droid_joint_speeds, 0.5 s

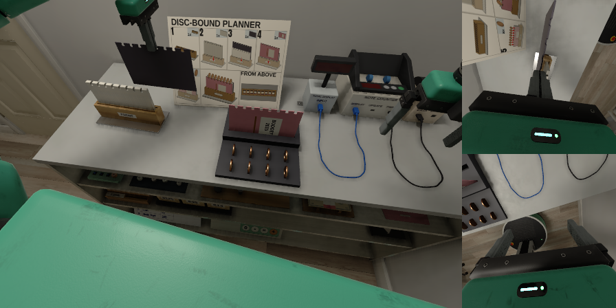R joints 99 58 -82 119 -78 101 -118, 486 -271 1012, 0 0 -100, 0 -100 0, 110. L joints 109 56 -96 89 100 -99 -52, 619 389 1034, 0 0 -100, -100 -9 0, 2. Torso joints 546. Base. Camera 125 20 1326, 55 16 -82, 27 -96 0

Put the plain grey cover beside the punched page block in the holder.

[0.00, 0.00, 0.00, 0.00, 0.00, 0.00, 0.00, 0.00, 0.10, 0.28, 0.03, -0.22, -0.09, -0.19, -0.51, 1.00, -0.001, 0.000, 0.000, 0.000]
